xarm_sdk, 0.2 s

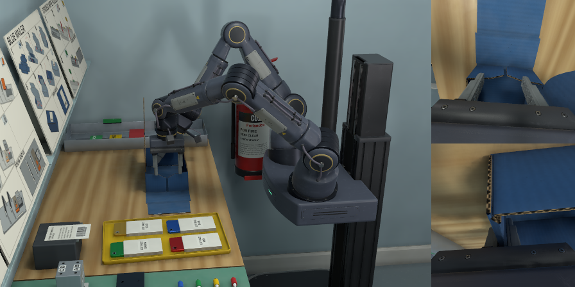R 547 -202 815, 55 0 -83, 0 100 1, 10. L 518 15 861, 0 0 -100, 100 -1 0, 68. Base. Camera 586 1734 1641, -12 -92 -37, -99 13 0
right.set_servo_cartesian([546.9, -201.5, 814.6, 179.5, 33.5, 179.5])
right.set_gripper_position(80)
left.set_servo_cartesian([518.4, 15.5, 861.5, -179.8, 0.2, 89.6])
left.set_gripper_position(529)
base.move(0.0, 0.0, 0.0)

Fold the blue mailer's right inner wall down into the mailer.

right.set_servo_cartesian([546.6, -202.0, 797.4, 180.0, 33.1, 179.8])
right.set_gripper_position(62)
left.set_servo_cartesian([518.3, 16.5, 851.9, -180.0, -0.1, 89.6])
left.set_gripper_position(527)
